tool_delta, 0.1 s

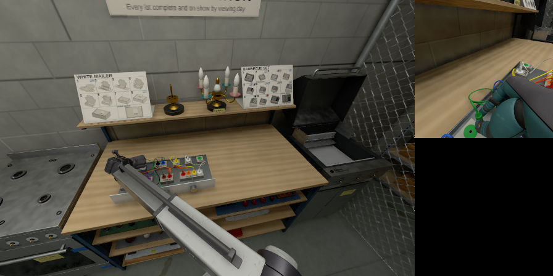R -441 721 672, -30 81 50, 86 0 51, 0, tips 13 40 123, 16 61 122, 7 33 71, -8 29 64, -17 31 57. Base. Camera 825, 0 61 79, 100 0 0

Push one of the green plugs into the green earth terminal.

R502500520504512503500t502510496i501494499m500499500r499500500l501499501 B500500500
